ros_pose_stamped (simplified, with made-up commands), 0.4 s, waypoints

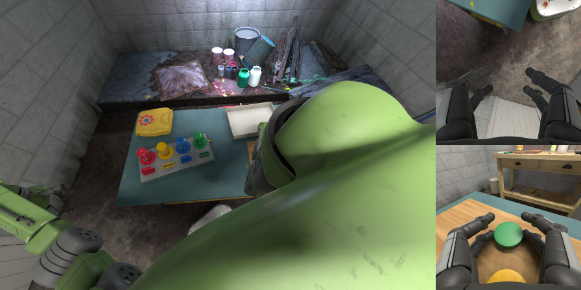R 75 -542 35, -94 3 -34, 3 100 0, 44, tips 19 -30 146, 18 29 146, -18 33 147, -18 -33 147. L 531 411 158, 1 -1 -100, -97 24 -1, 57, tips 19 36 147, 18 -37 147, -18 -37 147, -18 36 147. Base. Head -37 60. Camera 86 -40 797, 39 -30 -87, -60 -80 0
right_pose: {position: {x: 0.0745, y: -0.5422, z: 0.0348}, orientation: {x: -0.013, y: -0.819, z: -0.009, w: 0.573}}
right_gripper: {position: 0.0438}
right_thumb: {thumb_x: 0.0185, thumb_y: -0.0303, thumb_z: 0.1464}
right_index: {index_x: 0.0184, index_y: 0.0295, index_z: 0.1463}
right_middle: {middle_x: -0.0184, middle_y: 0.0329, middle_z: 0.1469}
right_ring: {ring_x: -0.0184, ring_y: -0.0335, ring_z: 0.1469}
left_pose: {position: {x: 0.5306, y: 0.4105, z: 0.1580}, orientation: {x: -0.615, y: 0.788, z: -0.009, w: 0.000}}
left_gripper: {position: 0.0570}
left_thumb: {thumb_x: 0.0187, thumb_y: 0.0365, thumb_z: 0.1466}
left_index: {index_x: 0.0184, index_y: -0.0365, index_z: 0.1467}
left_middle: {middle_x: -0.0184, middle_y: -0.0366, middle_z: 0.1467}
left_ring: {ring_x: -0.0184, ring_y: 0.0362, ring_z: 0.1465}
base: {forward: 0.0000, left: 0.0000, turn_left: 0.000}
head: {pan: -0.646, tilt: 1.056}

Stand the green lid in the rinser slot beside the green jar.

right_pose: {position: {x: 0.0797, y: -0.5357, z: 0.0401}, orientation: {x: -0.015, y: -0.823, z: -0.004, w: 0.568}}
right_gripper: {position: 0.0443}
right_thumb: {thumb_x: 0.0185, thumb_y: -0.0301, thumb_z: 0.1461}
right_index: {index_x: 0.0184, index_y: 0.0300, index_z: 0.1464}
right_middle: {middle_x: -0.0184, middle_y: 0.0257, middle_z: 0.1458}
right_ring: {ring_x: -0.0184, ring_y: -0.0254, ring_z: 0.1463}
left_pose: {position: {x: 0.5306, y: 0.4104, z: 0.1580}, orientation: {x: -0.615, y: 0.788, z: -0.010, w: 0.000}}
left_gripper: {position: 0.0569}
left_thumb: {thumb_x: 0.0187, thumb_y: 0.0372, thumb_z: 0.1466}
left_index: {index_x: 0.0184, index_y: -0.0370, index_z: 0.1468}
left_middle: {middle_x: -0.0184, middle_y: -0.0362, middle_z: 0.1467}
left_ring: {ring_x: -0.0184, ring_y: 0.0373, ring_z: 0.1465}
base: {forward: -0.0001, left: 0.0000, turn_left: 0.000}
